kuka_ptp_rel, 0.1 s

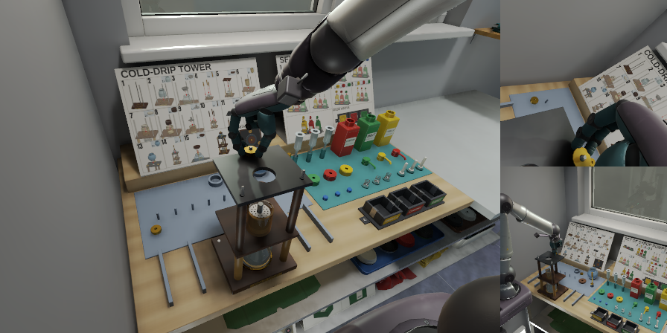R joints 7 9 -1 118 49 35 -83, 469 35 1086, 0 0 -100, 79 62 0, 16, tips 12 31 124, 24 61 124, 6 63 124, -10 43 56, -22 42 51. Torso joints 748. Base. Camera 93 226 1383, 69 -36 -63, -41 -91 6

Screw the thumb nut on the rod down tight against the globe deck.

GRIP(0.8)
SET_middle({middle_x 0.1, middle_y -1.3, middle_z -0.3})
